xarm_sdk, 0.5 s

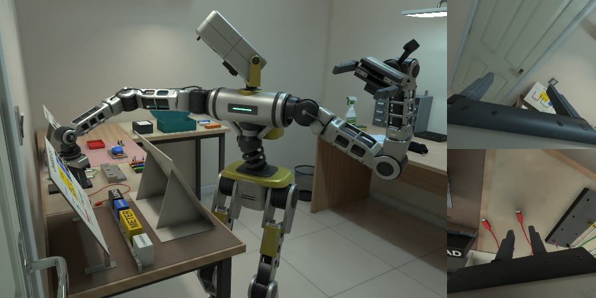R 383 -558 66, -21 -1 -98, 3 -100 0, 30. L 339 406 514, 91 -41 -10, -34 -85 40, 110. Base. Camera 1191 522 581, -84 -46 -28, -49 87 2
right.set_servo_cartesian([382.8, -557.9, 65.7, 179.8, 12.0, 1.6])
right.set_gripper_position(232)
left.set_servo_cartesian([338.8, 405.5, 513.9, 104.7, -65.7, 52.1])
left.set_gripper_position(850)
base.move(0.0, 0.0, 0.0)

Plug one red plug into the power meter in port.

right.set_servo_cartesian([381.6, -558.6, 37.1, 179.8, 12.0, 1.6])
right.set_gripper_position(201)
left.set_servo_cartesian([338.9, 405.5, 513.8, 104.7, -65.7, 52.1])
base.move(0.0, -0.1, 0.0)
